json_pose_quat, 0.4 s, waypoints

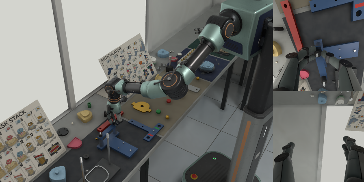R 474 -244 1134, 97 4 -25, -7 99 -12, 126, tips 0 -75 146, 12 74 147, -12 74 147. L 372 604 902, 4 0 -100, -100 6 -4, 13, tips 0 15 145, 12 -15 146, -12 -14 146. Base. Camera -611 1382 2019, 58 -56 -59, -69 -73 0
{"right": {"position": [0.474, -0.244, 1.134], "rotation": [0.613, -0.065, 0.787, -0.027], "gripper": 0.126, "thumb": [0.000, -0.075, 0.146], "index": [0.012, 0.074, 0.147], "middle": [-0.012, 0.074, 0.147]}, "left": {"position": [0.372, 0.604, 0.902], "rotation": [0.014, -0.686, 0.728, -0.016], "gripper": 0.013, "thumb": [0.000, 0.015, 0.145], "index": [0.012, -0.015, 0.146], "middle": [-0.012, -0.014, 0.146]}, "base": [0.000, 0.000, 0.000]}

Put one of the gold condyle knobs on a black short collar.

{"right": {"position": [0.474, -0.244, 1.135]}, "left": {"gripper": 0.024, "thumb": [0.000, 0.021, 0.145], "index": [0.012, -0.021, 0.146], "middle": [-0.012, -0.020, 0.146]}}
